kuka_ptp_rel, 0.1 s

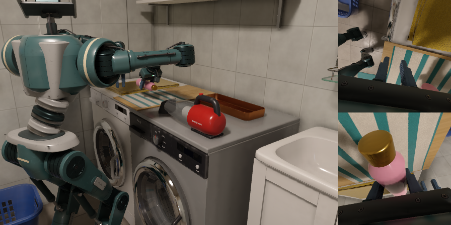R joints 95 47 -101 102 -81 48 -12, 518 -108 928, 25 51 -82, -89 46 1, 45. L joints 101 17 -103 86 101 -82 130, 482 37 928, 0 1 -100, 89 -46 0, 26. Torso joints 349. Base. Camera -752 -900 1276, 84 43 -32, 45 -89 0

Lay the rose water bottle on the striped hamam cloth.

R: PTP_REL {A1 -0.63, A2 -0.18, A3 -0.14, A4 -0.39, A5 -0.29, A6 -0.48, A7 -0.29}
R: GRIP(41.0)
L: PTP_REL {A1 -0.01, A2 -0.02, A3 0.00, A4 -0.05, A5 0.00, A6 0.00, A7 -0.03}
